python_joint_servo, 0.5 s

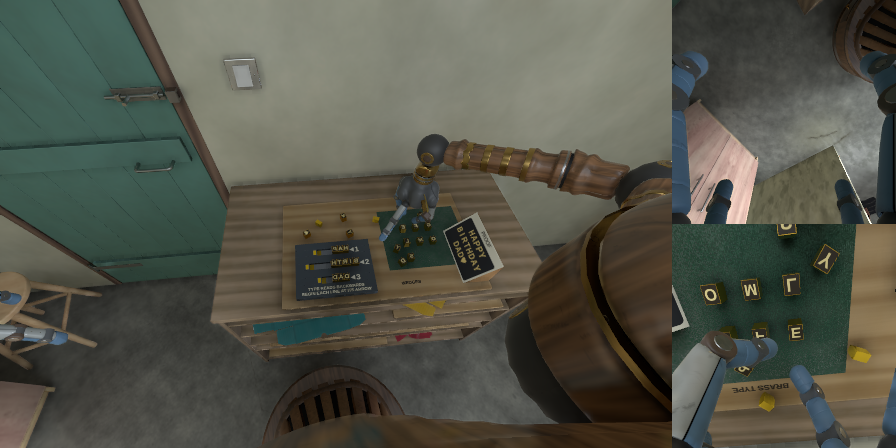R joints 72 78 -110 107 72 -74 11, 582 -422 79, 0 0 -100, 88 47 0, 27, tips 0 -23 179, 146 0 158, 0 23 179, -146 0 157. L joints -72 -66 103 133 80 -115 110, 365 555 300, 0 0 -100, 0 -100 0, 195, tips 0 110 179, 110 0 179, 0 -110 179, -110 0 179. Torso joints 413. Base. Head -16 55. Camera 103 -19 846, 55 -16 -82, -28 -96 0
right.servo_j([1.260, 1.367, -1.928, 1.871, 1.260, -1.296, 0.200])
right.gripper.move(0.027)
right.move_thumb(0.000, -0.023, 0.179)
right.move_index(0.146, 0.000, 0.158)
right.move_middle(0.000, 0.023, 0.179)
right.move_ring(-0.146, 0.000, 0.157)
left.servo_j([-1.263, -1.150, 1.790, 2.316, 1.388, -2.006, 1.921])
left.gripper.move(0.195)
left.move_thumb(0.000, 0.110, 0.179)
left.move_index(0.110, 0.000, 0.179)
left.move_middle(0.000, -0.110, 0.179)
left.move_ring(-0.110, 0.000, 0.179)
torso.move(0.413)
base.move(0.000, 0.000, 0.000)
head.move(-0.282, 0.960)

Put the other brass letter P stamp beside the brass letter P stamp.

right.servo_j([1.279, 1.377, -1.943, 1.724, 1.302, -1.238, -0.147])
right.move_index(0.145, 0.000, 0.158)
right.move_ring(-0.145, 0.000, 0.158)
left.servo_j([-1.262, -1.149, 1.787, 2.316, 1.385, -2.006, 1.920])
torso.move(0.414)
head.move(-0.280, 0.959)
